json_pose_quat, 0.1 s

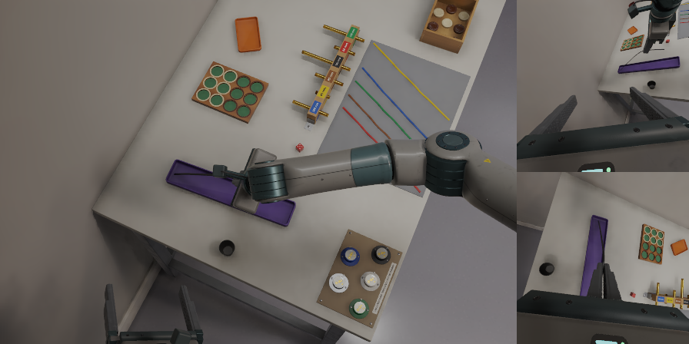R 797 -102 130, 44 -9 -89, 31 -92 25, 4. L 726 221 296, 74 -39 -55, -65 -64 -41, 128. Base. Camera 407 215 1406, 27 -26 -93, -75 -66 -3
{"right": {"position": [0.797, -0.102, 0.130], "rotation": [0.089, 0.956, 0.181, 0.215], "gripper": 0.004}, "left": {"position": [0.726, 0.221, 0.296], "rotation": [0.007, -0.770, 0.424, -0.476], "gripper": 0.128}, "base": [0.000, 0.000, 0.000]}

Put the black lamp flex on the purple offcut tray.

{"right": {"position": [0.774, -0.110, 0.088], "rotation": [0.051, 0.957, 0.176, 0.224], "gripper": 0.000}, "left": {"position": [0.726, 0.222, 0.296], "rotation": [0.007, -0.770, 0.424, -0.477]}}
